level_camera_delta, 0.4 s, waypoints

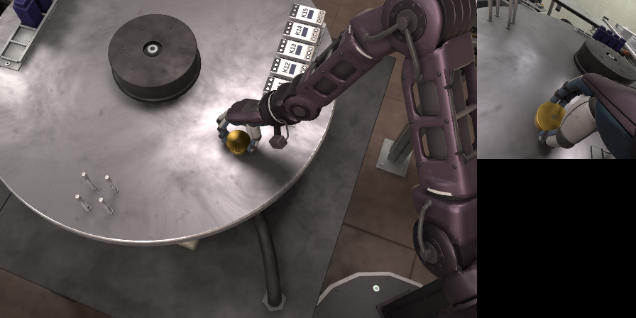R -3 879 429, -13 97 -20, -88 -3 47, 42, tips 13 11 104, 20 65 105, 5 67 105, -8 34 48, -18 34 43. Camera 892, 0 91 41, 100 0 0

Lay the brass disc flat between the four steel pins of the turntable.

R481499480484507512485t501519497i499490499m500491498r500501499l500501499
